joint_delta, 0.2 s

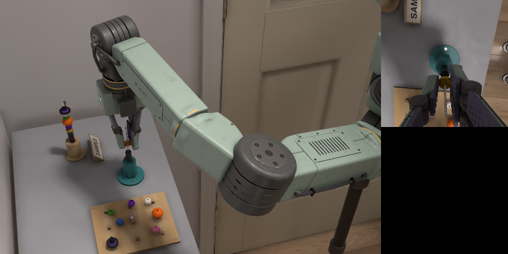R joints -11 107 81 93 72 98 14, 637 -318 115, 0 0 -100, -99 14 0, 13. Torso joints 572. Base. Camera 930 478 914, -36 -64 -68, -87 49 0

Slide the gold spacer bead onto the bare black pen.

R498488512512512486496496
